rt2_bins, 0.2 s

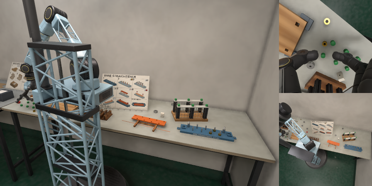R 139 634 69, 0 1 -100, -62 79 0, 34, tips 0 -30 158, 30 124 157, 0 27 160, -30 125 157. Base. Camera -694 -687 653, 85 38 -36, 41 -91 2

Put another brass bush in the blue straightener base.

0 127 127 126 128 128 157 198 128 128 128 128 128 128 128 128 128 128 128 128 128 128 128
